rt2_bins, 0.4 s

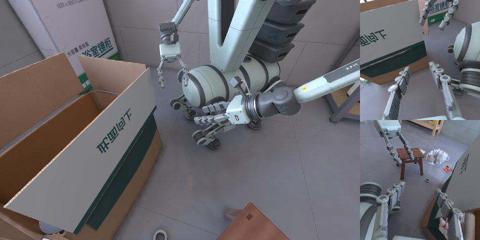R 392 89 490, 26 78 -58, 95 -32 0, 80. L 364 270 459, 43 -70 -57, -85 -52 0, 52. Camera 608 596 848, -29 -63 -72, -90 44 -2

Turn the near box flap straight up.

1 128 128 128 128 128 128 78 128 128 128 128 128 128 141
